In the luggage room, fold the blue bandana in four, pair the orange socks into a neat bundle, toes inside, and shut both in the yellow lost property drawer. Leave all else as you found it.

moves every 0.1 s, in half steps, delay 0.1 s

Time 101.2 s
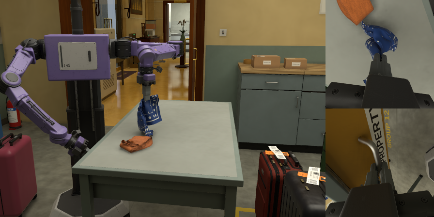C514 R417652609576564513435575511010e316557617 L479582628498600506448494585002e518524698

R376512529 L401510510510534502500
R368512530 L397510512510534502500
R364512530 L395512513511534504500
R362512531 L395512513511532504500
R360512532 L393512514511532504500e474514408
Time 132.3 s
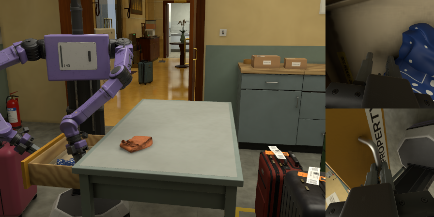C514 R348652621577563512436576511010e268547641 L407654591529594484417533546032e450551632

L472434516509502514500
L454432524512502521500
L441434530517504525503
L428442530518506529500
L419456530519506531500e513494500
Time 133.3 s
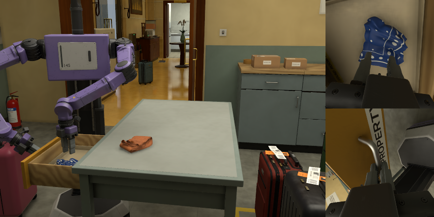C514 R348652621577563512436576511010e268547641 L388638599500600499415501553035e456546630

hold
hold
hold
L491516500504502503500
L486532498506506508500
L479548493508508512500
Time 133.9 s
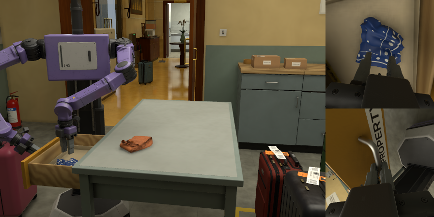C514 R348652621577563512436576511010e268547641 L387640599498600501416498554035e455548631

L477554484510510515500
L477556476509510514500
L477556471508512512500
L478556468506510508500e444548522
L479556470505510506500
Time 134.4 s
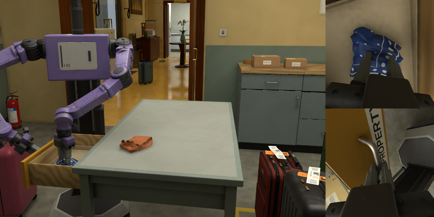C514 R348652621576563512436576511010e268547641 L383650595490599507420488559035e448556634

L483552475
L487548482
L492534488
hold
L499494498
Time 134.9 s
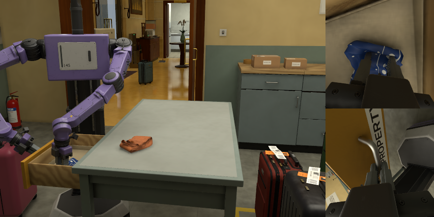C514 R348652621576563512436576511010e268547641 L381658591489599509422485561035e438561637

L500470500497500499500
L506446504496498497500
L510430511496496495500e563460474
L517422516495492494500e569452473
L519420522496490491500e567448477
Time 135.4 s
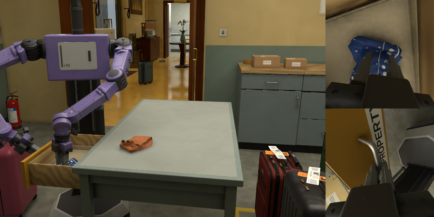C514 R348652621577563512436576511010e268547641 L382649592490599507421488560035e446556634

L518424524495490489500e555448480
L518434523495492489500
L512454516497494493500
hold
hold
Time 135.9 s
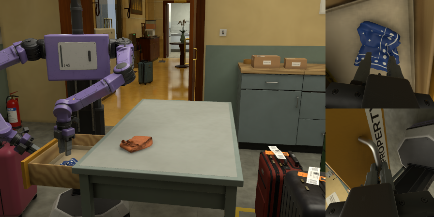C514 R348652621577563512436576511010e268547641 L385638596495600503417494556035e454548631

hold
hold
hold
L492512506501490502481
L484526512503480505500
L476540520504468509500
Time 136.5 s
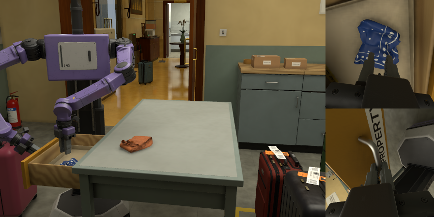C514 R348652621577563512436576511010e268547641 L385639597494600503415493553016e454548631

L472546525506462513500
L470554521507462514500e492540515
L470562517506464513500e487546519
L473568504505472511500e475550521
L476570496503480507500e464548522
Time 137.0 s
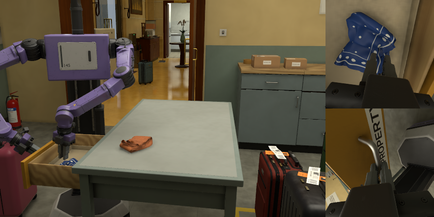C514 R348652621576563512436576511010e268547641 L380649600485599505406485532016e452555634

L481564489
L486552489
L492536493
L496520495
hold
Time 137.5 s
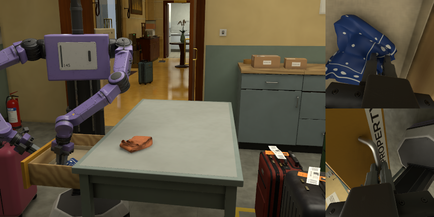C514 R348652621576563512436576511010e268547641 L378658599483598505405483527016e446561637

hold
L497502499
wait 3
L502478499
L506454499499500498505
L512420497498500496500e546454476
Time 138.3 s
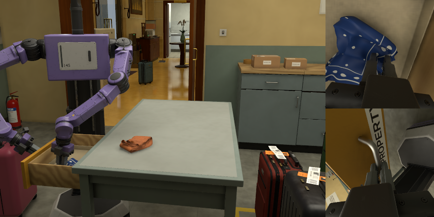C514 R348652621576563512436576511010e268547641 L378658599483598505405483527018e447560636

L517398498498502496509e556442473
L521378499498504496500e563432474
L526364499500506496509e564422476
L529356500500508496500e565420482
L535356499500510496510
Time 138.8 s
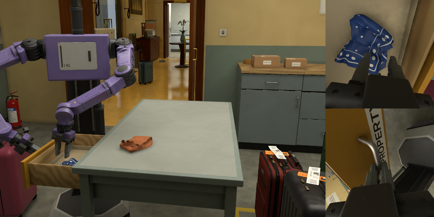C514 R348652621577563512436576511010e268547641 L381637598485599504406485529039e458547631

L548360499500510496500
L565372497500510496508e574418502
L590392494500512496500e587432516
L613418490499512494506e596450529
L631446486499512494500e599466539
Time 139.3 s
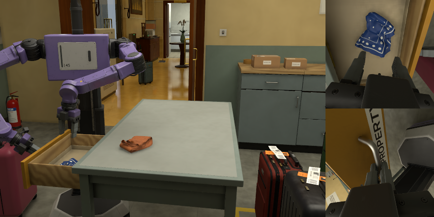C514 R348652621577563512436576511010e268547641 L393613598488599503407487535063e473533632

L642468485499512494506e599476548
L648482484499512494500e595484554
L649490486499510494506e590486559
L650492485498510492500e582488560
L650494485497510493506e578492565
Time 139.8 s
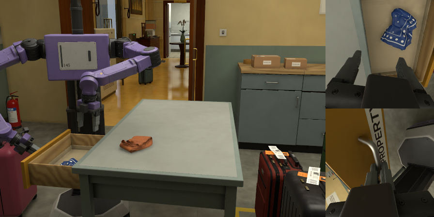C514 R348652621577563512436576511010e268547641 L420607595491600503410491542075e491529642

L650492483497510493500e572490565
L648494484497510495505e565494566
L648494484499510494500e558496565
L648494484499510494505
L643496484498510492500
